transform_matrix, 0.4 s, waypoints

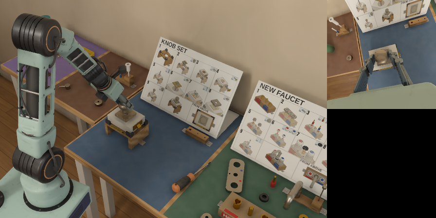R 501 3 975, 49 -11 -87, -23 -97 -1, 48. Base. Camera -475 -615 1963, 68 31 -66, 42 -91 1
matrix: 0.844 -0.226 0.487 0.501 -0.199 -0.974 -0.108 0.003 0.499 -0.005 -0.867 0.975; gripper: 0.048
base: 0.000 0.000 0.000

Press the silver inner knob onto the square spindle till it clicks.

matrix: 0.843 -0.227 0.487 0.501 -0.199 -0.974 -0.108 0.003 0.499 -0.006 -0.866 0.969; gripper: 0.039
